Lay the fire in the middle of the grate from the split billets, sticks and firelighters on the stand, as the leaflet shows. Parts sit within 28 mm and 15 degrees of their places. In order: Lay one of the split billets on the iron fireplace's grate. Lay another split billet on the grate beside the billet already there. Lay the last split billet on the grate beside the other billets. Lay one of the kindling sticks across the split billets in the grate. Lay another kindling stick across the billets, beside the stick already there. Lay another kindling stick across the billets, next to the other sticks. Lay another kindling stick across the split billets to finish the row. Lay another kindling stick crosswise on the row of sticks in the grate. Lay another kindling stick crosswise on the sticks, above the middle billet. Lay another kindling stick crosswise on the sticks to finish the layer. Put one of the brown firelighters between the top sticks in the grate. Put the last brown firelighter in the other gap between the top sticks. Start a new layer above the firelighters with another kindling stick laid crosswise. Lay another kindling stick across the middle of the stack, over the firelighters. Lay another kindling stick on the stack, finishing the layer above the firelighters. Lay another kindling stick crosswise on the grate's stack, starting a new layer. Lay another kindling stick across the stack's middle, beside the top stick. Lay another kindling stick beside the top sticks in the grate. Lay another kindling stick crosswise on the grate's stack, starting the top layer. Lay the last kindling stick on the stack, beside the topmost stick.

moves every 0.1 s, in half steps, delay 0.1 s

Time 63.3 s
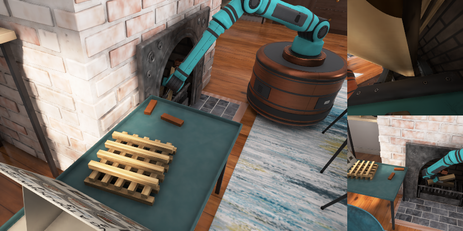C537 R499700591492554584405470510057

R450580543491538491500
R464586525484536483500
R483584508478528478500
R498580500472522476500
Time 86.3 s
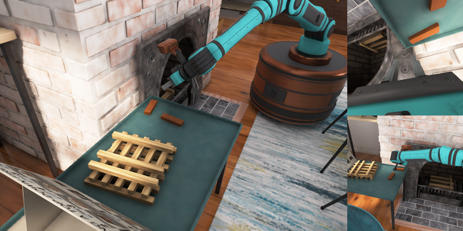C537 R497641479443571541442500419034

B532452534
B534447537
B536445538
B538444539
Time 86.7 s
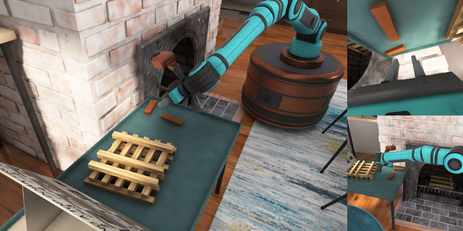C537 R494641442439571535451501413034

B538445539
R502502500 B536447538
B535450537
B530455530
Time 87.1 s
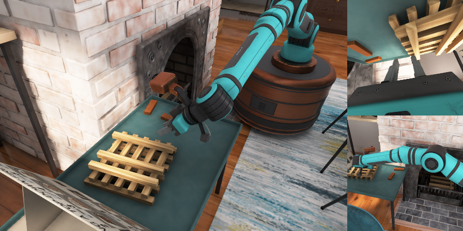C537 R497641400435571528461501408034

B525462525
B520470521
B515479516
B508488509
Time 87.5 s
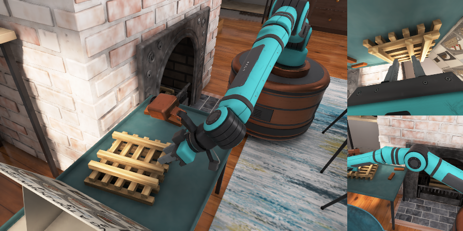C537 R499641375433571523468501405034

hold
hold
hold
hold
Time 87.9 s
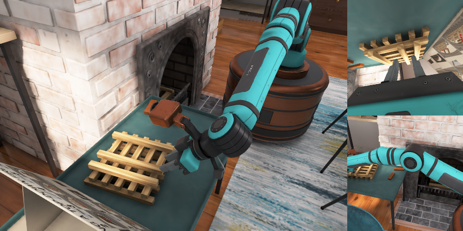C537 R499641372433571523469501405034

hold
hold
R477504514
R452510526
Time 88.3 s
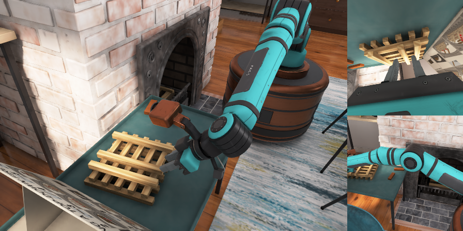C537 R499641372433571523469501405034

R431522536
R429530538498500502500
R446540529
R466546521
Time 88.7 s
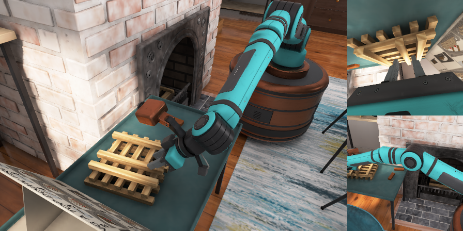C537 R487645377433571522469500405034

R485544509
R496534502
R502522500
hold
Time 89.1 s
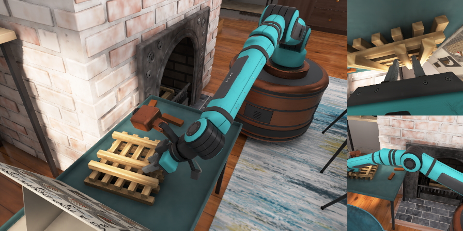C537 R485652378433570522469500405034

hold
R502500500500500500476
hold
hold
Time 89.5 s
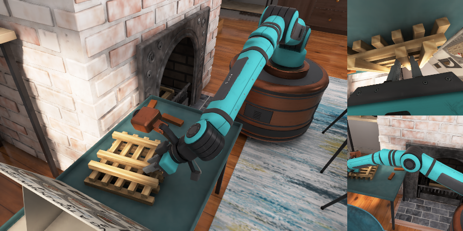C537 R485652378433571522469500405019

R502500502
R502498502
R502482504
R501464508
R500444528502502500500
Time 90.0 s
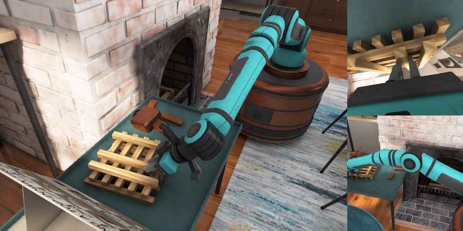C537 R486651379433571522469500405019

R501436554502504500500
R502442588504508500500
R502456616504510500500
R502478636506512499500
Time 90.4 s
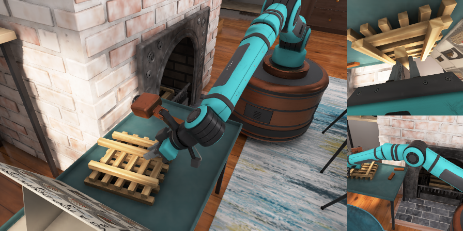C537 R485641388433570525466501406019

R501500644504512500500
R502524640504510500500
R502544636504510500500
R504554620
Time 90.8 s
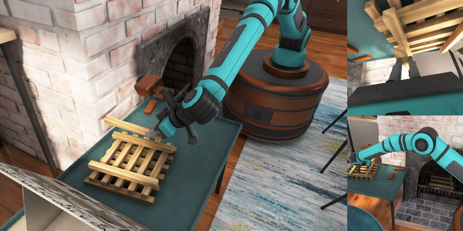C537 R485642411435570530461503408019

R503554600502506498500
R504538564
R503522532
hold
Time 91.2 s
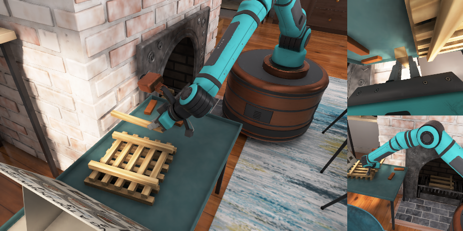C537 R485649427437570532458504409019

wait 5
R502502498
hold
hold
B499503500
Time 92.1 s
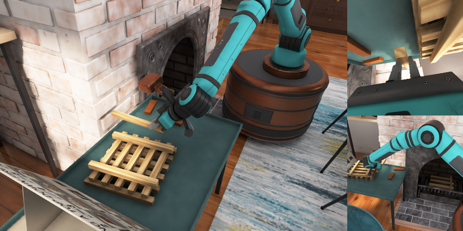C537 R485650427437570533458504409019

B495510500
R502500500500500502500 B490522500
B484533501
B480543501
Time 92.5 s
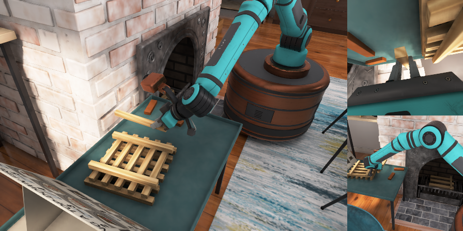C537 R491650431437570533458504410019

B476550500
B474555500
B473558501
B473559501
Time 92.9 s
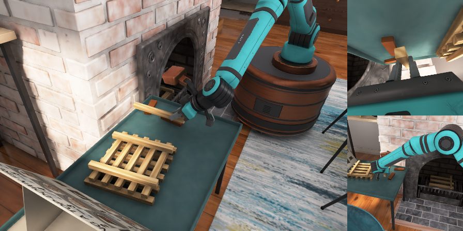C537 R511650446436570533458504409019

B474556500
B476551500
B479543501
R508496495 B483535501
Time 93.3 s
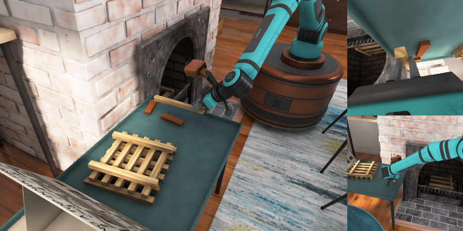C537 R530650463437570532458504409019

B488525500
B494514500
hold
hold
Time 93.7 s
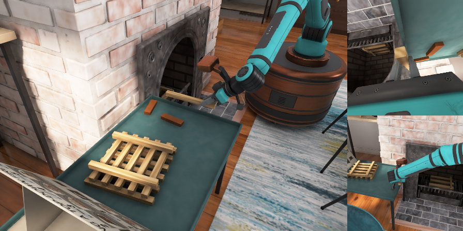C537 R539650468436570532458504409019

hold
hold
R501508532502502502500
R498520566502506502500
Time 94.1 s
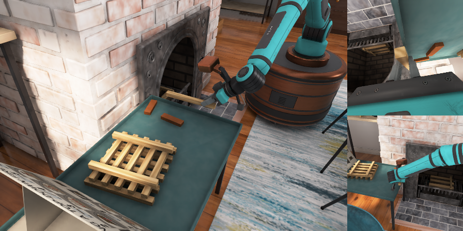C537 R539650468436570532458504409019

R495536603502508502500
R493546621502510502500
R491556629502510500500
R487562632502510500500
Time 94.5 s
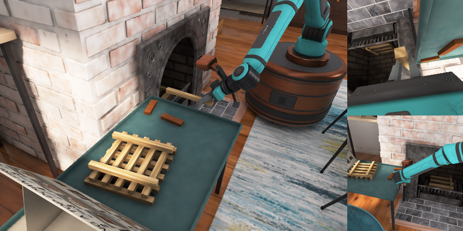C537 R537656485437569536454504411019

R483566630502508500500
R479566628502506502500
R475566627502504502500
R469566625500504502500
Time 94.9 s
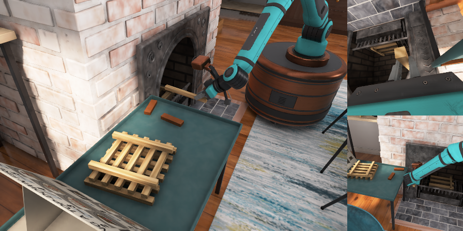C537 R534667506439569539450505413019

R465564626
R463564624
R461562624
R457562624
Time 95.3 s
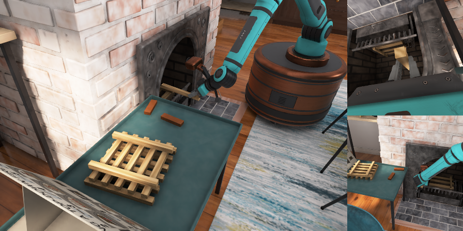C537 R528677527439569540449504414019

R455560624
R452558623500500502500
R450556621
R447554623
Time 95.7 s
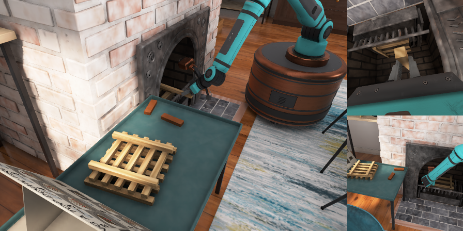C537 R519687548439568540449504414019

R445552623498498500500
R443550623
R440550622496498500500
R440550620496498500500
